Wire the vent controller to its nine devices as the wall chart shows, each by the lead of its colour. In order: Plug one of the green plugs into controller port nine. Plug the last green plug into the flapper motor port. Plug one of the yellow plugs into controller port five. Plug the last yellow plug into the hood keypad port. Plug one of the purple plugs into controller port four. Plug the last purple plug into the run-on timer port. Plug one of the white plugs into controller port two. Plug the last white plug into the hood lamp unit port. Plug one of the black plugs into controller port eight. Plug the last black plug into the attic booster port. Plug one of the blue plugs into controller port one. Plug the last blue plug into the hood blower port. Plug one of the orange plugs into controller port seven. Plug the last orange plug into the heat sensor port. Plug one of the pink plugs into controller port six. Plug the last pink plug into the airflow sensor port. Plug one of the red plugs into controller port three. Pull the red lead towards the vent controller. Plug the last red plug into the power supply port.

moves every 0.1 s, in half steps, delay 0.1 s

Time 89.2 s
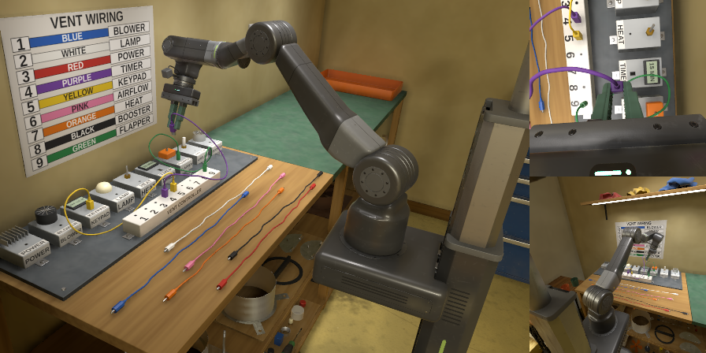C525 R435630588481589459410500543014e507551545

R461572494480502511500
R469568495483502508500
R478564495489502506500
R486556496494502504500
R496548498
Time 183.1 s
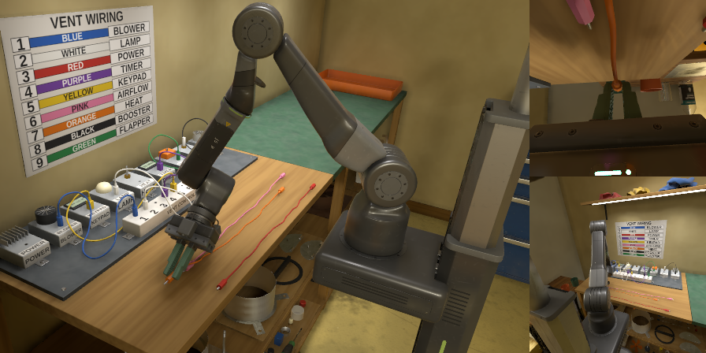C525 R460658455467565431591503460012e508527491

R498444574534488497500
R495454581536488498500
R498460584538488497500
R499466587540488498500
R500470590540486498500
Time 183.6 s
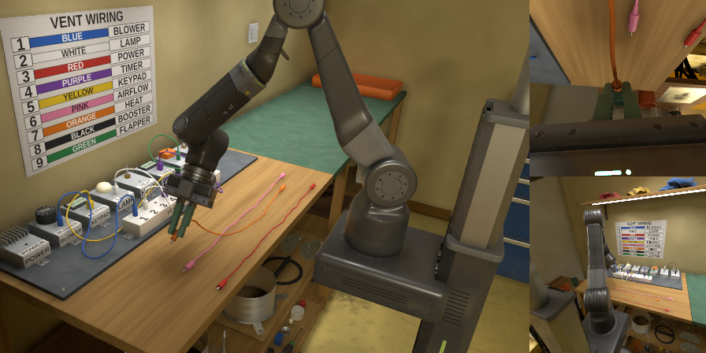C525 R460646475476584452595511473012e523515490

R501476592538486497500
R502482595538486497500
R504486596538488497500
R503490597538488497500
R505492598540486498500
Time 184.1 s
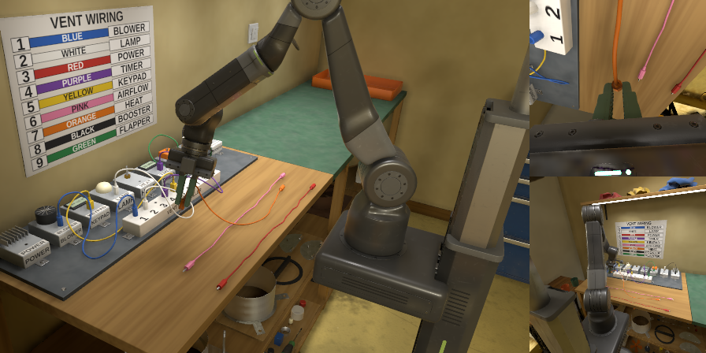C525 R460640500482596480598516489012e528513492

R504492600541486496500
R504490600539486495500
R504492600538486497500
R505494598538486497500
R506496596538488497500
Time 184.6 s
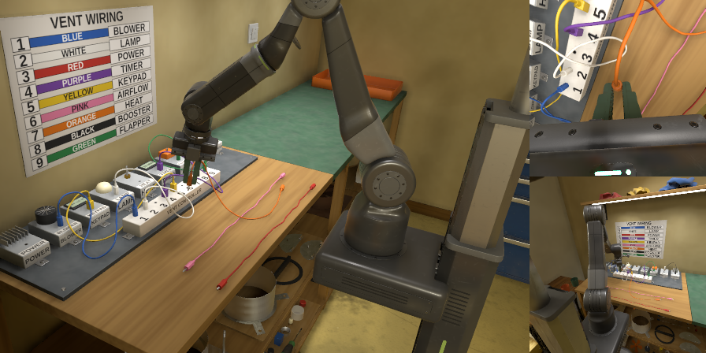C525 R461638526486598512599513507012e528513495

R507504595538488499500
R508512591536488498500
R508524586534488497500
R509534580532490497500
R506544572529490498500
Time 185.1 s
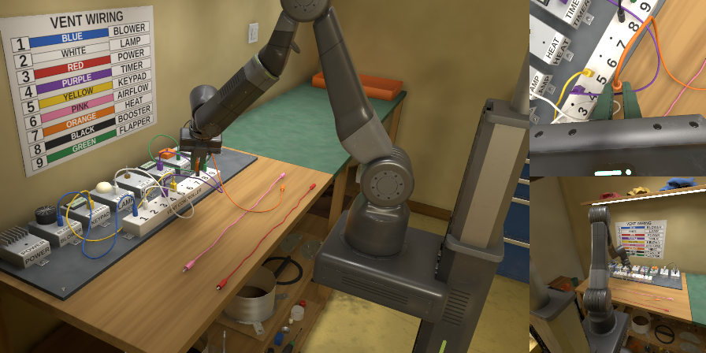C525 R462641550486590541598506521012e522518502

R502548564525490498500
R495544552518492499500
R483534543513494501500
R473522532
R465512524
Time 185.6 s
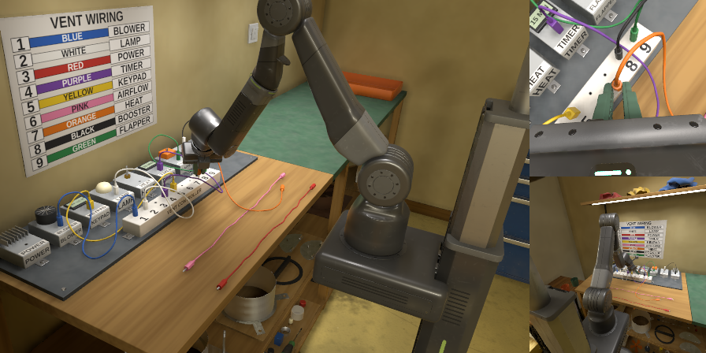C525 R459652565484582555596500528012e512527513

R469506515
R480504511
R491502505
hold
hold
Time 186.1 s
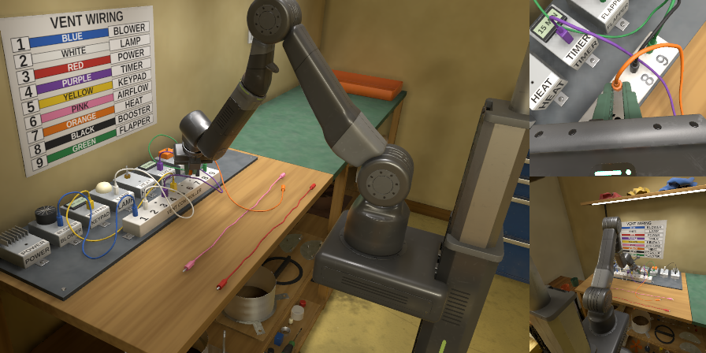C525 R454653568484582555596500528012e509530514

hold
hold
R503504499
R503508499501500498500
R503510499
